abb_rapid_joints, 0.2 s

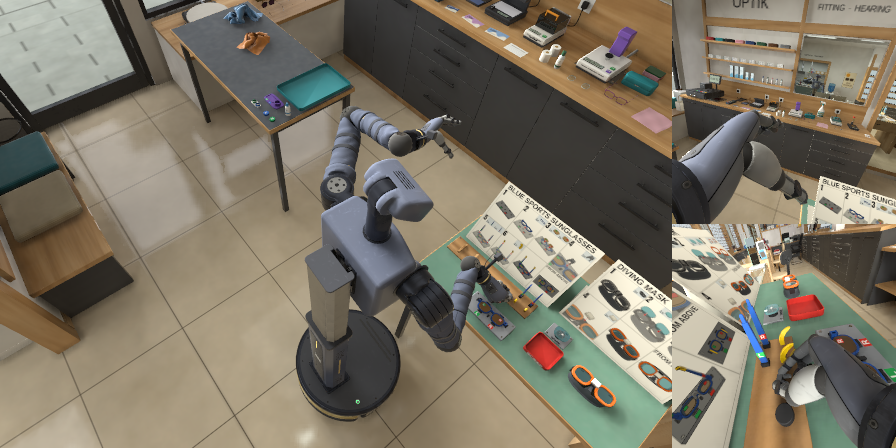R joints 16 13 -34 85 143 95 -27, 556 -272 871, 70 -21 -68, -30 -95 -1, 2, tips 16 34 124, 16 58 125, 6 44 69, -10 40 61, -21 39 55. L joints 94 49 -53 140 44 -105 120, 478 150 1403, 69 -44 -57, -70 -62 -36, 96, tips 15 12 123, 21 -106 124, 4 -106 125, -13 -107 122, -28 -104 102. Torso joints 812. Base. Camera -400 -448 2372, 32 46 -83, 83 -56 1
T_ROB_R: MoveAbsJ [15.9,12.9,-34.5,85.1,142.9,94.9,-27.3], vmax, fine, tool0;
T_ROB_R: g_MoveTo 2.0;
T_ROB_R: Set_thumb [16.1,34.0,124.0];
T_ROB_R: Set_index [15.9,57.9,125.1];
T_ROB_R: Set_middle [6.2,44.0,69.4];
T_ROB_R: Set_ring [-9.7,40.2,61.1];
T_ROB_R: Set_little [-20.9,39.5,55.2];
T_ROB_L: MoveAbsJ [93.6,48.9,-52.5,140.5,43.8,-104.6,119.5], vmax, fine, tool0;
T_ROB_L: g_MoveTo 96.0;
T_ROB_L: Set_thumb [15.0,12.0,123.1];
T_ROB_L: Set_index [21.1,-105.6,124.2];
T_ROB_L: Set_middle [4.0,-106.2,125.3];
T_ROB_L: Set_ring [-12.6,-106.9,121.5];
T_ROB_L: Set_little [-28.2,-104.4,102.2];
Set_torso [812.1];
Set_base [0.0,0.0,0.0];

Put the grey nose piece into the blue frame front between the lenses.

T_ROB_R: MoveAbsJ [15.7,13.1,-34.3,86.1,143.0,95.5,-27.8], vmax, fine, tool0;
T_ROB_R: g_MoveTo 0.0;
T_ROB_R: Set_thumb [15.7,46.8,119.7];
T_ROB_R: Set_index [17.6,45.9,120.9];
T_ROB_R: Set_middle [6.1,44.0,67.3];
T_ROB_R: Set_ring [-9.8,40.3,58.8];
T_ROB_R: Set_little [-20.8,39.5,54.0];
